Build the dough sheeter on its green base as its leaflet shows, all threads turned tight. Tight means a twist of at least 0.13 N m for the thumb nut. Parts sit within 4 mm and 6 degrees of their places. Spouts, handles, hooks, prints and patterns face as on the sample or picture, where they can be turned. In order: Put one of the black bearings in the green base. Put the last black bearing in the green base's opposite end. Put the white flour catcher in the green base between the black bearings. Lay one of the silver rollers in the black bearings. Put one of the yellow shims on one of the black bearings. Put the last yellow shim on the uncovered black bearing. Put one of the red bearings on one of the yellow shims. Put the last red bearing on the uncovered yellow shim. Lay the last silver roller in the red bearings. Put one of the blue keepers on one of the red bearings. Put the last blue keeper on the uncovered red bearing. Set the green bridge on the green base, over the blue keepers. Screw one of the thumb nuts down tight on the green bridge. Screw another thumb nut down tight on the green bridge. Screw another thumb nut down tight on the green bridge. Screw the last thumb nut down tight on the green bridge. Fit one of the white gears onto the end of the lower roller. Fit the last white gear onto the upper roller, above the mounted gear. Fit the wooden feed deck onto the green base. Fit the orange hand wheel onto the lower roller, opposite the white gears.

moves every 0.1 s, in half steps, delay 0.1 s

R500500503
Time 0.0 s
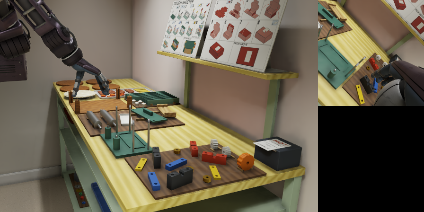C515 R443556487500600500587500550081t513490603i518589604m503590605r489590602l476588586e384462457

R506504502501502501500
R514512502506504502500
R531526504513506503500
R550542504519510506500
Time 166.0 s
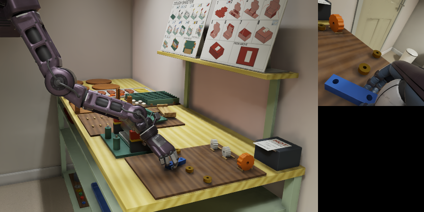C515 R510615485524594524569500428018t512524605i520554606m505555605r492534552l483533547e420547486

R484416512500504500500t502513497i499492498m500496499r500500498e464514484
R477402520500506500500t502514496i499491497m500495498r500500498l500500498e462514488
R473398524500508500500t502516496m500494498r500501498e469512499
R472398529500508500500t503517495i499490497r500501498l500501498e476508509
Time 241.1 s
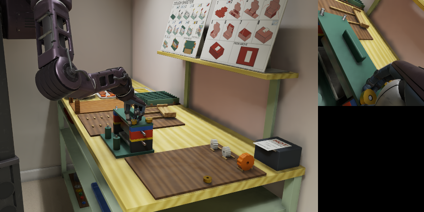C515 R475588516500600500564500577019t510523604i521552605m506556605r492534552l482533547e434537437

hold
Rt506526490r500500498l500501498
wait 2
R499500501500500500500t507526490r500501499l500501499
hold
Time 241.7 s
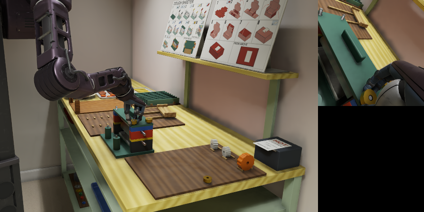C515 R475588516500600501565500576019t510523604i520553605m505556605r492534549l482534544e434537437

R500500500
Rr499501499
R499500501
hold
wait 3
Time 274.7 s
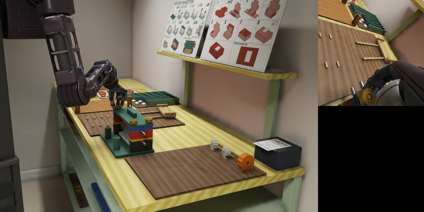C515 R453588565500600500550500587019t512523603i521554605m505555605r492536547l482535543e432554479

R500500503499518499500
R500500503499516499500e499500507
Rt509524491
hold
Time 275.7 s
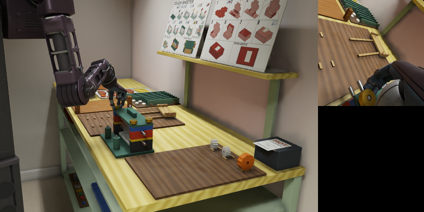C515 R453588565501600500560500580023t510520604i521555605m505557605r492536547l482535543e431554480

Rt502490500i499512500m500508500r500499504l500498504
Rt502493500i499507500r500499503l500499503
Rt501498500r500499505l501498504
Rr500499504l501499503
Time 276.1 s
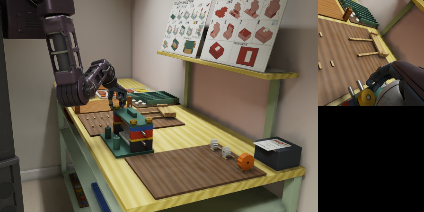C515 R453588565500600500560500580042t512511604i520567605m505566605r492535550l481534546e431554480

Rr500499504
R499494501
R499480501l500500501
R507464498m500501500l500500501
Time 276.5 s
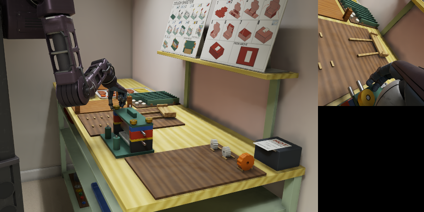C515 R453587565500600500560500580042t512512604i520567605m505566605r492534555l482533549e431554480

R522450490499502499500
R545456476497504497500
R570476463496504496500
R585494455496504496500
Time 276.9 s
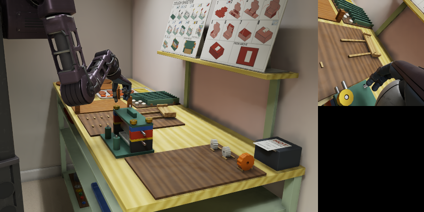C515 R460579562502600499562500579042t512512604i520567605m505566605r492534555l482533550e435553480

R589500451496506496500
R588500452494506495500
R588500452494506495500
R588504455494506495500
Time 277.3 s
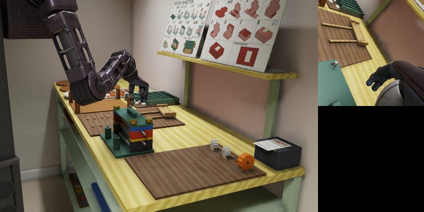C515 R480578551505600495564501576042t512512604i520567605m505567605r492534555l482533550e445550473

R586510454494506495500
R585524455495506493500
R578540457497506495500
R573550460497504495500
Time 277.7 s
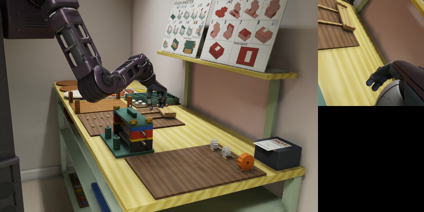C515 R498582541508599491568501574042t512512604i520567605m505567605r492534555l482533550e452545467

R567556463496504496500
R555548471496504496500
R536534481
R518518489500502497500
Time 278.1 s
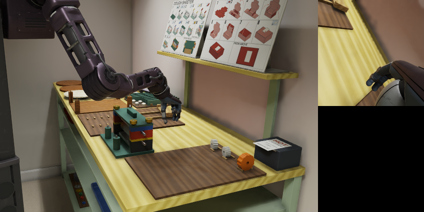C515 R512593534510599488570502572042t512512604i520567605m505567605r492534555l482533550e455543465

R507506495
hold
hold
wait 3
Re501510499
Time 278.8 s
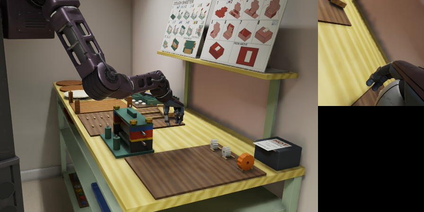C515 R513594533511599488570501571042t512512604i520567605m505567605r492534555l482533550e456543465

Re504514496
Re505516494
Re507516495
Re507518495
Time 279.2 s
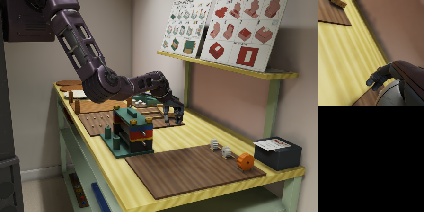C515 R513594533511599488570501571042t512512604i520567605m505567605r492534555l482533550e456545465

Re508520494
R497496503e508524494
Re510526495
Re511528494
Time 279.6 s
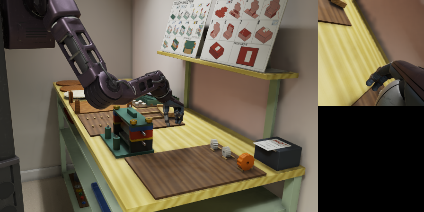C515 R513594533511599488570501571042t512512604i520567605m505567605r492534555l482533550e458550464

Re512528495
Re512530495
Re514532496
Re514532496
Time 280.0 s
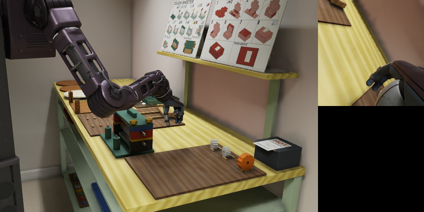C515 R513594533511599489570501571042t512512604i520567605m505567605r492534555l482533550e460556463

Re514532496
Re514532499
Re516532500
Re516530500
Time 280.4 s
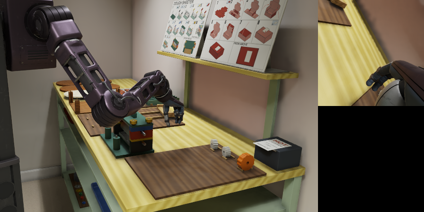C515 R513594533511599489570501571042t512512604i520567605m505567605r492534555l482533550e463563462

Re518526497
Re531510490
Re541494480
Re544486477
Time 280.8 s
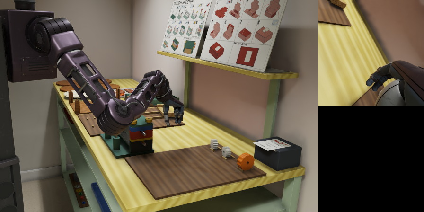C515 R513594533511599488570501571042t512512604i520567605m505567605r492534555l482533550e467568461

Re541486480
Re539486483
Re534488485
Re529492488
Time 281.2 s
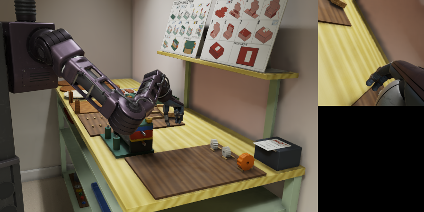C515 R513594533511599488570501571042t512512604i520567605m505567605r492534555l482533550e476565458

R499500501e526494491
Re522496493
Re518496495
Re512496495
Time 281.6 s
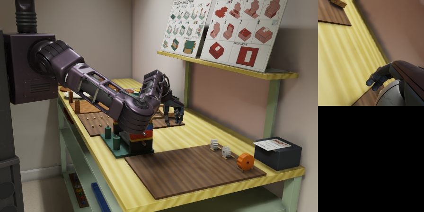C515 R513594533511599488570501571042t512512604i520567605m505567605r492534555l482533550e482564456

R497500500e510496495
Re510496495
hold
Re504498498
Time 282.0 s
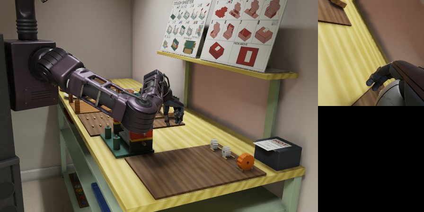C515 R513594533511599488570501571042t512512604i520567605m505567605r492534555l482533550e484564455

R499500501
hold
hold
hold
R511500494499500499500e502486491
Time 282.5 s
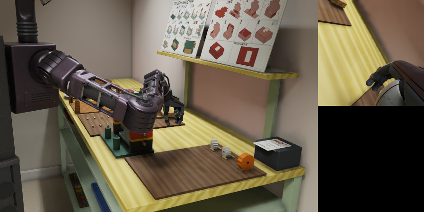C515 R513594533511599488570501571042t512512604i520567605m505567605r492534555l482533550e485563455

R527500484e505470486
R552500471497504497500e504458480
R573500460496506496500e500464479
R584498454496506496500
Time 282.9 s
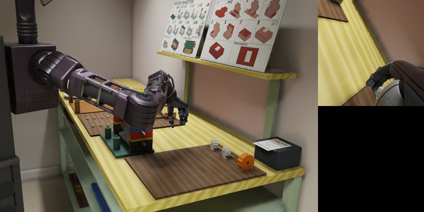C515 R520595529511598487571501570042t512512604i520567605m505567605r492534555l482533550e486558453

R589498451495504493500
R589498451495504493500
R589500451495506493500
R588506452494506495500
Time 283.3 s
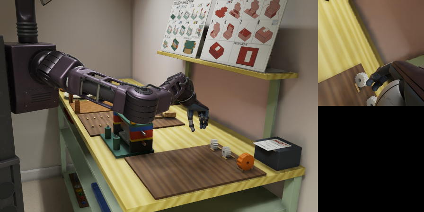C515 R539594519514598483574501568042t512512604i520567605m505567605r492534555l482533550e485555450

R588516452494506495500
R584532454495506493500
R577546458495506493500
R571556462494504495500
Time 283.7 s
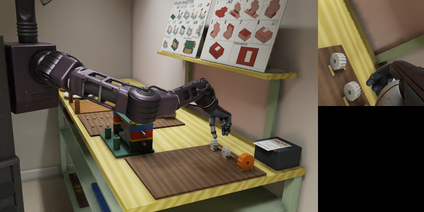C515 R557598509516596479576501564042t512512604i520567605m505567605r492534555l482533550e487556454

R564556466496504496500
R545544476497504495500
R527530484
R511514494
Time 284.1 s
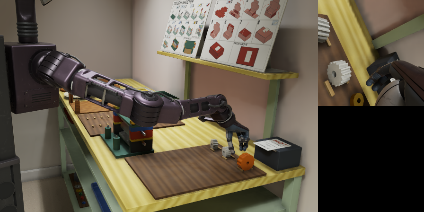C515 R571609501518595476579501562042t512512604i520567605m505567605r492534555l482533550e488561462

hold
hold
hold
hold
hold
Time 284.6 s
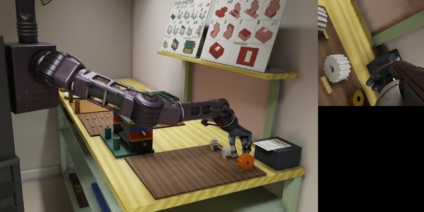C515 R573611500519595476579500562042t512512604i520567605m505567605r492534555l482533550e489562464

R497498500
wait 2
R497500500500506500500
R499506501500516500500
R499514501500522500500
R499520501499524499500
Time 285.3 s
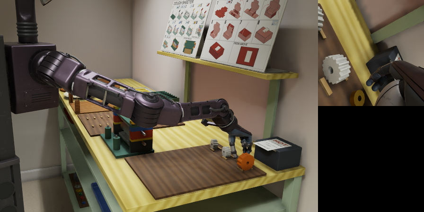C515 R573612500517595474583500556042t512512604i520567605m505567605r492534555l482533550e489562465

R499524501499518499500
R499522501500508500500
R497512500
hold
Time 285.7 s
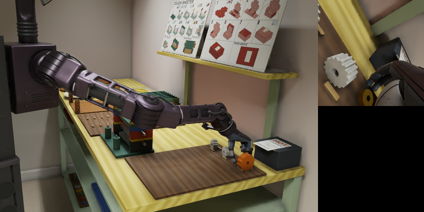C515 R573617500514595472588500547042t512512604i520567605m505567605r492534555l482533550e489565468

hold
R497500500i500499500
Rt500505500i500495500m500496500
hold
Ri500495500m500496500
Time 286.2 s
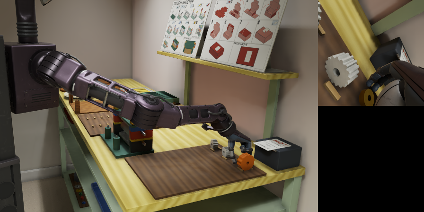C515 R573617500514595473588500547038t513514604i520565605m505565605r492534555l482533550e489565468

Rt500504500i500495500m500496500
Ri500495500m500496500
Rt500503500i500495500m500496500
Rt500503501i500495500m500496501
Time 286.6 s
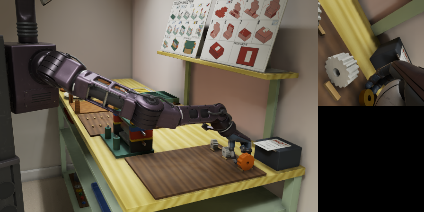C515 R573617500515595473588500547029t513518604i519560605m505560605r492534555l482533550e489565468

Rt500503501i500494500m500496501
Rt500504500i500494500m500495500
Ri500494500m500499500
Rt500505499i500497499m500498499
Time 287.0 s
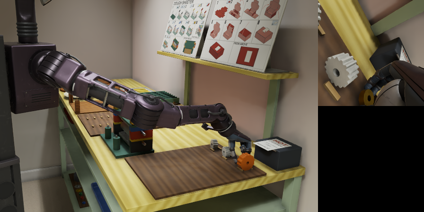C515 R573617500515595473588500547023t513520605i519556606m505556606r492534555l482533550e489565468

Rt501510498i500495498m500496498r500500499l500500499
Rt501515496i499493497m500493497r500500497l501500498
Rt501515496i499492498m500493497
R497498500l501500498
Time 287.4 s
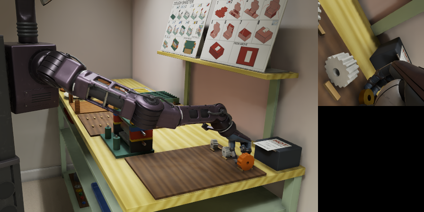C515 R573617500514595473588500547021t513522605i520556605m505555605r492534553l482533548e489565468

R497484500r500500498l500500498
R495468503r500500498l500500498
R477452514501492499500r500500498l500500498
R456446528501480499500
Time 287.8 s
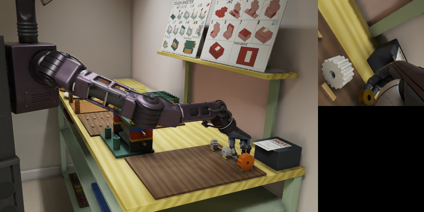C515 R573613501514595473588500547021t513522605i520556606m505555605r492534551l482533546e489564467

R435450541500468500500r500500498l500501498
R418458550499462501500
R411462555500458500500
R411462555500456500500r500501499l500501499
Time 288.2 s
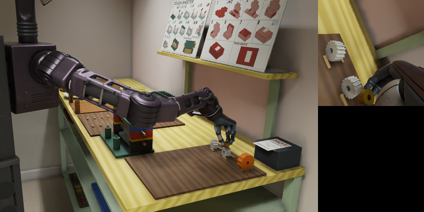C515 R559603510521595477575500566021t513522605i520556606m505555605r492533549l482534544e487560457

R412462558501456501500
R412462558500456503500
R412462558500456503500r499501499l500501499
R412462558501458501500
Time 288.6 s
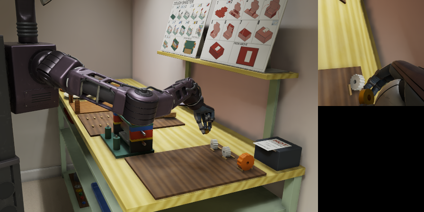C515 R541595522527595484550500587021t513522605i520556606m505555605r492534548l482535543e485556451

R413462556500458500500
R413462556500456500500
R414464558501456501500
R413464559501456501500
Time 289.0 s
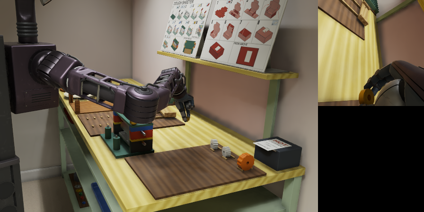C515 R523588533531595493521500598021t513522605i520556606m505555605r491535547l482535543e486555451

R413462559500456500500
R412462558499456501500e517502539
R413470556499456501500
R412478558501456501500
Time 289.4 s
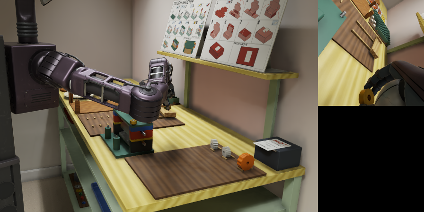C515 R505580546531595503490500599021t513522605i520556606m505555605r491535547l482535543e488556457

R410492559501456501500e513508552
R410502559500456500500e513504554
R410508559500456500500e511510560
R412512558501456501500e508508563
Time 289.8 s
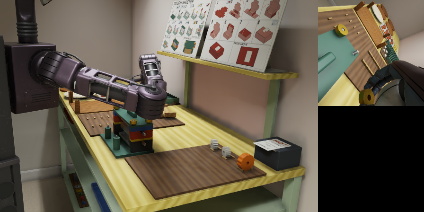C515 R486579558529595513458500591021t513522605i520556606m505555605r491535547l482535543e491557469

R417512555501458501500e507502562
R425510549500462500500e504504559
R444508536500472500500
R465504522500482500500
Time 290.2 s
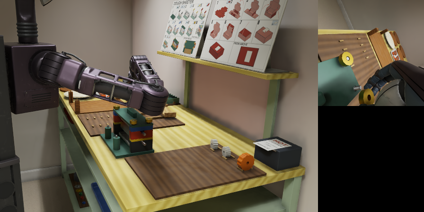C515 R470582569524595521434500575021t513522605i520556606m505555605r491535547l482535543e493559482

R484502510
R495500503
hold
hold
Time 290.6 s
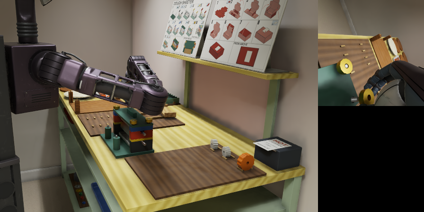C515 R467582571522595522430500572021t513522605i520556606m505555605r491535547l482535543e492560487

R497500500497500503500
R499502499492500506500e503490503
R500504500489500506500
R500506500i499491497m500494498r500501499e503486503
R497506500e503490497
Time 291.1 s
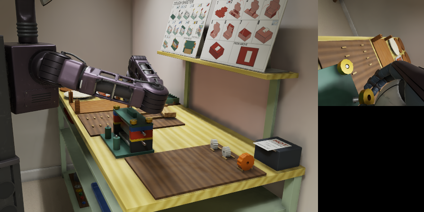C515 R467583571519597517430501572021t513522605i520556606m505555605r491535547l482535543e493558488

R499508499e501496496
R497508500
R497508500
R497512500499500501500
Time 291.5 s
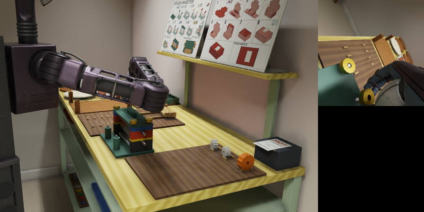C515 R467584571519597517430501571021t513522605i520555605m505555605r491536547l482535542e493557487

R499512501
R499506499
hold
Rt503514496i499492498m500494499
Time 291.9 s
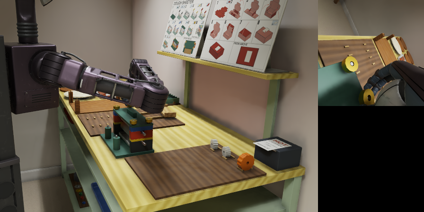C515 R467587571518597516430501571021t512522604i520555605m505555605r491536547l482535542e493558487

hold
hold
Rt501507499i499495499m500497499
R496500499t499500500i500499500m500500499
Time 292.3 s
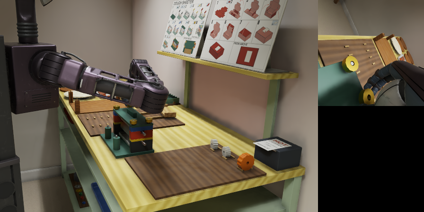C515 R467587571518597516430501571022t513522605i520556606m505556606r491536547l482535542e493559487

Rt499498500i500502500m500502500
Rt500496500i500504500m500504500
Rt500493500i500507500m500508500r500500501l500500501
R497498500r500498505l501497503
Rt500497500m500504500r500499504l500499504
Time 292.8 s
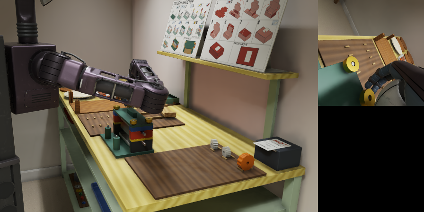C515 R467587571518597516430501571033t512516605i520562606m505562606r491536547l482535543e493559487

Rr500498504l500498505
Rm500499500r500500504
Rr500500504l501499503
R497498503496500504500
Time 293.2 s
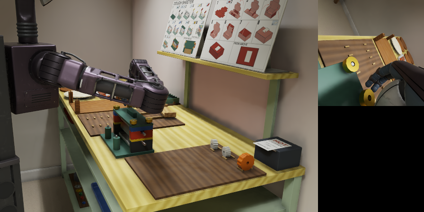C515 R467587571518597516430501571037t512515605i520564606m505564606r492534553l482533548e493559487

R495498509487500515500
R492496515479500521500l500500501e502480537
R494496516477500523500e504472535
R487494512483500519500e504470525
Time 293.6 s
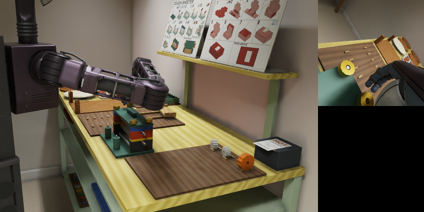C515 R466586573507600505430501571037t512514605i520564606m505563606r492534555l482532550e493557491

R473496503e504478511
R463498505t501505500
R460498515t502509499
R469498532t501512499
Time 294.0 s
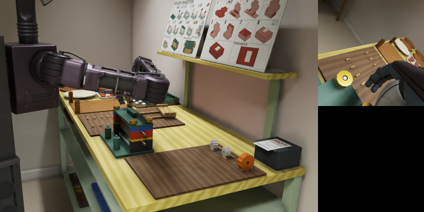C515 R461586573500600500430500571045t514506605i520564606m505563606r492534555l482532550e493553495

R490498545t498513499
R515500543t495509499
R536502526t497502500
R538500499t499497500
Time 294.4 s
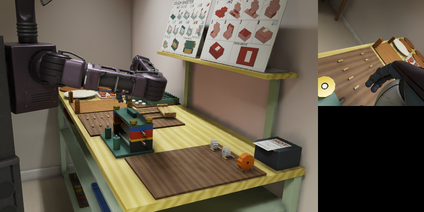C515 R461586582500600500430500571032t513520604i520564606m505563606r492534555l482532550e492553502

R530498475
R513498464t500496501
R492500464
R475500470
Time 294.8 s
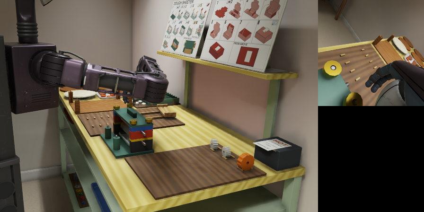C515 R467586577501600500430500571035t510516604i520564606m505563606r492534555l482532550e493553498

R466500481t505500500
R460500497t507504500
R460500515t507508500
R471500533t504511499
